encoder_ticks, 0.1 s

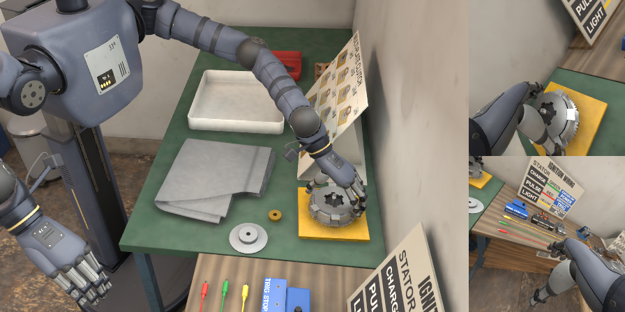R joints -4 142 -34 123 -17 3 148, 416 -447 1052, 0 0 -100, 100 0 0, 96, tips 15 -12 123, 21 106 124, 4 106 125, -13 107 122, -28 104 102. L joints 71 16 -79 60 47 -54 46, 723 66 903, 2 -5 -100, -99 12 -3, 96, tips 15 22 117, 21 -114 120, 4 -113 122, -12 -109 121, -28 -106 101. Torso joints 724. Camera 892 -688 1705, -39 65 -65, 87 49 -4
2008,3663,1656,3453,1851,2088,3730,96,15,-12,123,21,106,124,4,106,125,-13,107,122,-28,104,102,2860,2233,1144,2732,2585,1431,2570,96,15,22,117,21,-114,120,4,-113,122,-12,-109,121,-28,-106,101,724

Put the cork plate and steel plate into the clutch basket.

2008,3663,1656,3453,1851,2087,3730,96,15,-12,123,21,106,124,4,106,125,-13,107,122,-28,104,102,2853,2229,1137,2723,2579,1446,2575,96,14,19,119,21,-109,121,4,-110,122,-12,-109,121,-28,-106,101,724
